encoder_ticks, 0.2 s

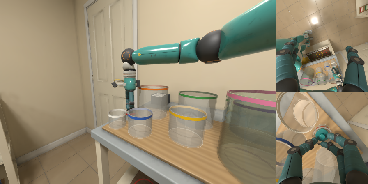R joints 83 58 -66 78 -93 90 -119, 554 -270 928, -1 -1 -100, 91 -41 0, 13, tips 0 -19 145, 12 20 147, -12 2 143. L joints 134 79 -83 94 -55 113 44, 388 268 1271, 0 0 -100, 100 -8 0, 126, tips 0 75 145, 12 -74 147, -12 -74 147. Torso joints 474. Base. Head -35 10. Camera 184 -53 1082, 81 -56 -18, -57 -82 0
2987,2703,1301,2932,994,3069,698,13,0,-19,145,12,20,147,-12,2,143,3573,2951,1108,3114,1419,3331,2554,126,0,75,145,12,-74,147,-12,-74,147,474,0,0,2048,1650,2163

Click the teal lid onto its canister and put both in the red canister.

3012,2711,1311,2933,1009,3100,698,15,0,-18,145,12,18,147,-12,9,144,3573,2951,1108,3114,1419,3331,2554,126,0,75,145,12,-74,147,-12,-74,147,474,0,0,2048,1650,2163
